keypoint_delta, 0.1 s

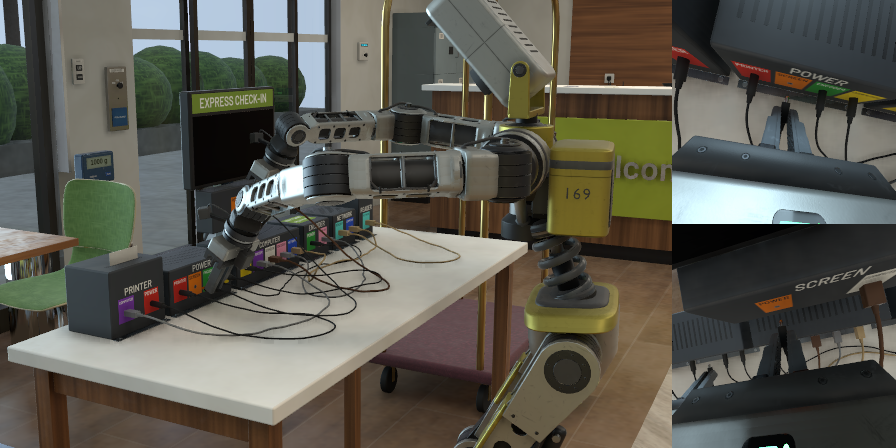R -186 345 1926, -44 87 25, 49 0 87, 11. L -252 470 1707, -44 86 24, 49 0 87, 11. Base. Camera 523, 0 20 98, 100 0 0

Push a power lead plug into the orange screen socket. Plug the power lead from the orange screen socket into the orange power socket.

R497500501506500510496500492 L497500501496500491506500509
